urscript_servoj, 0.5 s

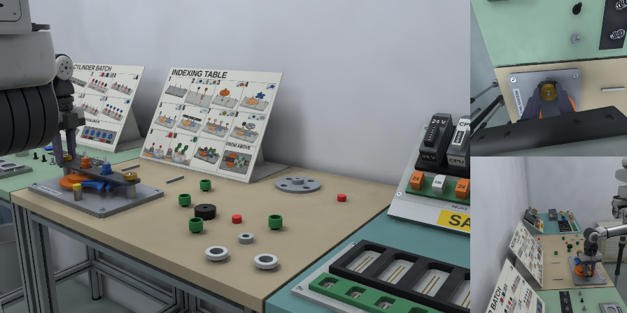R joints -95 96 95 84 83 86 94, 586 468 69, 0 0 -100, 99 15 0, 29. Torso joints 595. Base. Camera -25 -594 368, 75 61 -26, 63 -78 -2
servoj([-1.6627, 1.6814, 1.6506, 1.4609, 1.4475, 1.5055, 1.6347])
rq_move(189)
set_torso([0.595])
set_base([0.000, 0.000, 0.0000])

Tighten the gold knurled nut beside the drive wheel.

servoj([-1.6625, 1.6581, 1.6250, 1.4636, 1.4776, 1.5311, 2.7449])
rq_move(165)
